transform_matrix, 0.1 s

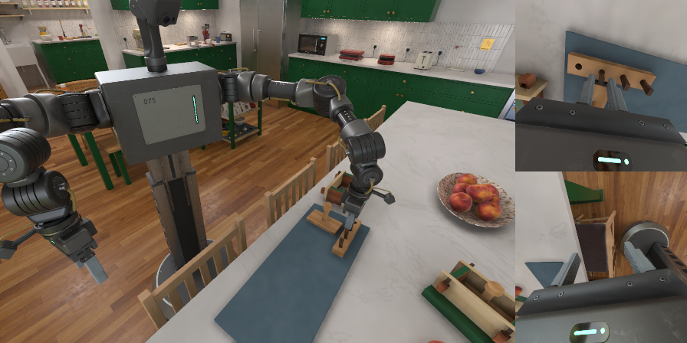R 452 -330 173, 15 6 -99, -90 -40 -16, 80. L 628 382 64, 0 0 -100, 34 -94 1, 23. Base. Camera 936 -208 667, -68 47 -56, 56 83 1
right matrix: 0.406 -0.902 0.147 0.452 -0.914 -0.401 0.064 -0.330 0.001 -0.160 -0.987 0.173; gripper: 0.080
left matrix: 0.940 0.340 0.004 0.628 0.340 -0.940 -0.004 0.382 0.003 0.005 -1.000 0.064; gripper: 0.023
base: 0.000 0.000 0.000

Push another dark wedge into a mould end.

right matrix: 0.406 -0.902 0.146 0.453 -0.914 -0.401 0.064 -0.329 0.001 -0.160 -0.987 0.173
left matrix: 0.940 0.340 0.004 0.628 0.340 -0.940 -0.004 0.382 0.002 0.005 -1.000 0.063; gripper: 0.000
